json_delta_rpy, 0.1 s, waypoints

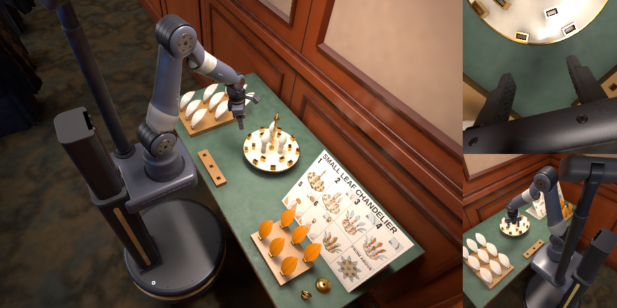R 442 44 169, 14 -9 -99, -54 -84 0, 59. Base. Camera -55 -752 1096, 31 55 -78, 88 -48 1

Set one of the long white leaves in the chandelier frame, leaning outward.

{"arm": {"position": {"x": -42.3, "y": 76.9, "z": -10.2}, "rotation": {"roll": 3.5, "pitch": 5.2, "yaw": 11.7}, "grip": 0.62}, "base": {"forward": 0.2, "left": -0.4, "turn_left": 0.0}}
